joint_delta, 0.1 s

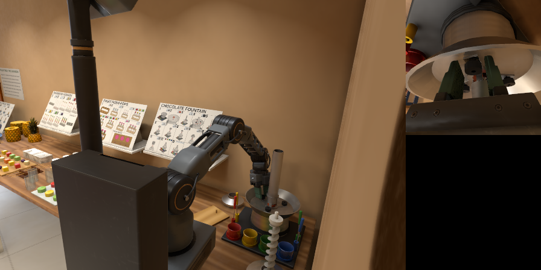R joints 13 58 70 -18 62 128, 578 -174 140, -20 -23 -95, 75 -66 0, 35. Torso joints 580. Base. Camera -481 -359 727, 86 42 -28, 44 -90 4

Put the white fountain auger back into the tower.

R494469515497519466497 B500500500
